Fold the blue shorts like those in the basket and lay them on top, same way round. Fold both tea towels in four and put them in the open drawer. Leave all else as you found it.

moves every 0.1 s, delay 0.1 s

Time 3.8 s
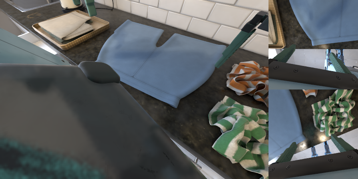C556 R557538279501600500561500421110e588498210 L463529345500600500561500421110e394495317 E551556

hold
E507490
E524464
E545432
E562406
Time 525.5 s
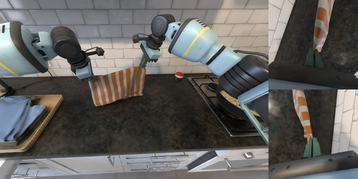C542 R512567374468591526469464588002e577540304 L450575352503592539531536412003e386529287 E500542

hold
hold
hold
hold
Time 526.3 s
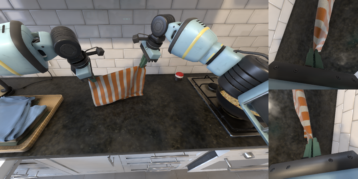C542 R512567374468591526469464588002e575539304 L450575352503592539531536412003e386529287 E500542

R493483512500495501500 L501499501500496499500
R494486509500496501500 L501499501500496499500
R496490506500495501500 L501499500500496499500
R498494503500495501500 L501499500500496499500
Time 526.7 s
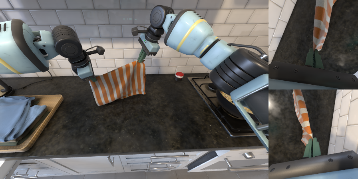C542 R509560378465591523463464586002e566534304 L451574352502592539537535414003e387527287 E500542

R500499500500499500500 L501500499500498500500
R502502498501502499500 L500501499500501500500
R503504495501503499500 L500500498501503500500
R504506492500503499500 L500500497500503500500
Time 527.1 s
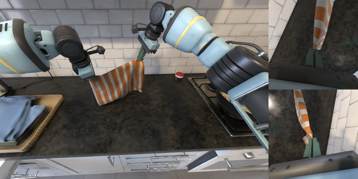C542 R509560378465591523462464585002e568535304 L451574352502592539538535415003e386527287 E500542

R504507491500503499500 L500501497500502500500
R504507491500503499500 L500501497500502500500
R504507491500503499500 L500501497500503500500
R504506491500503499500 L500501497500503500500
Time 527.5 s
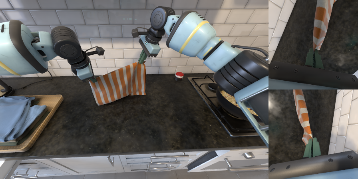C542 R511563374468591525465464587002e575538304 L451575350503592539535536413003e385528286 E500542

R504506491500503499500 L500502498500503501500
R504505491500504499500 L501501498500503501500
R504506490500504499500 L501501497499503501500
R504505490500503500500e512500497 L500501498500503501500
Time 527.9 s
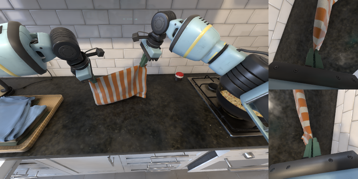C542 R513565370471592527470464588002e580540303 L452575349504592539530536412003e385528286 E500542

R502503494 L500501499
R501501498
hold
hold
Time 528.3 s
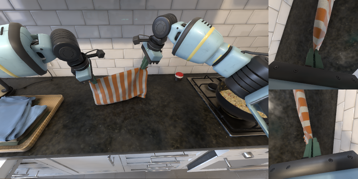C542 R514567369471592527471464589002e582540303 L452576349504592538528536411003e385528286 E500542

hold
hold
R500499500
L499499500
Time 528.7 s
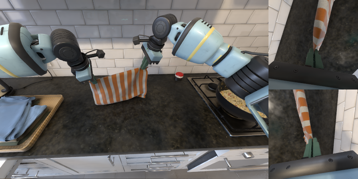C542 R514567369471592527471464589002e582540303 L452576349504592539528536411003e385528286 E500542

R499499500
hold
hold
hold
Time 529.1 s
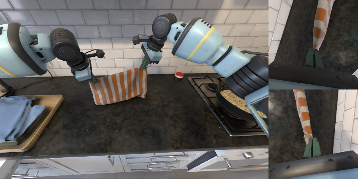C542 R513567369471592527471464589002e582540303 L451576349504592539528536411003e385528286 E500542

hold
hold
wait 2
R502498495501504499500 L500502502500503499500
R504496490501508498500 L500504504500507498500
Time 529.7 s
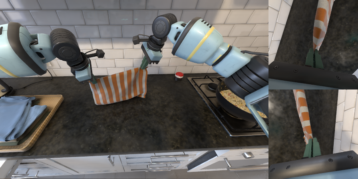C542 R513567368471592528472464589002e583539302 L451576350505592539527536411003e384529286 E500542

R504496488501509497500 L500505504500508497500
R504498488500509498500 L501505503501508498500
R503501489500507498500 L501506502501507499500
R503503490500505498500 L501506501500505499500
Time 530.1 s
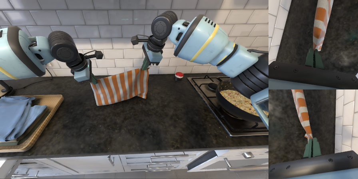C542 R515566363478592532483464592002e586538302 L452578351512592538518536408003e383531285 E500542

R503505490500505499500 L501505500500504500500
R503506491500505499500 L500505500500504500500
R501505495
L500501500500501500500
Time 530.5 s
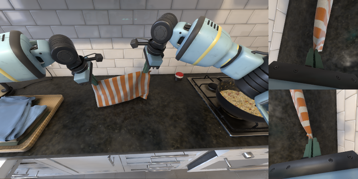C542 R516568359483592534488464593002e588539301 L452581351515592537512535407003e382533285 E500542

hold
hold
hold
hold
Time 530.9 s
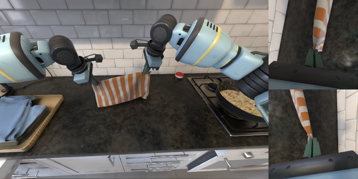C542 R516568359483593534488464593002e588539301 L452581351515592537512535407003e382533285 E500542

hold
hold
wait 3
R500495498500502500500 L500499502500501500500
R500490497500503501500 L500497505500503500500
